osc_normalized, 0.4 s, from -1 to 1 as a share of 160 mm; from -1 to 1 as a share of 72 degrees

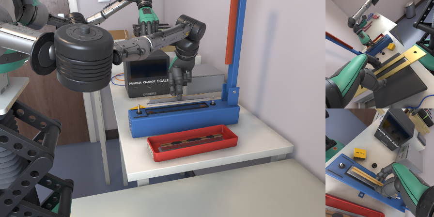R 548 -94 108, 0 -22 -98, 2 98 -22, 9, tips 15 33 124, 24 57 125, 6 58 125, -10 42 56, -22 41 51. L 513 254 220, 0 0 -100, -1 100 0, 34, tips 17 -23 124, 24 -72 126, 7 -72 125, -11 -43 56, -22 -42 51. Base. Camera 322 -802 406, 22 88 -42, 97 -25 -1

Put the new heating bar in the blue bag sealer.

[0.006, -0.034, -0.006, -0.003, 0.001, 0.005, 1.00, 0.000, 0.000, 0.000, 0.000, 0.000, 0.000, 0.000, 0.000, 0.000, 0.000, 0.000, 0.000, 0.000, 0.000, 0.000, 0.000, 0.000, 0.000, 0.000, 0.000, 0.000, 0.60, 0.000, 0.000, 0.000, 0.000, 0.000, 0.000, 0.000, 0.000, 0.000, 0.000, 0.000, 0.000, 0.000, 0.000, 0.000, 0.000, 0.000, 0.000]
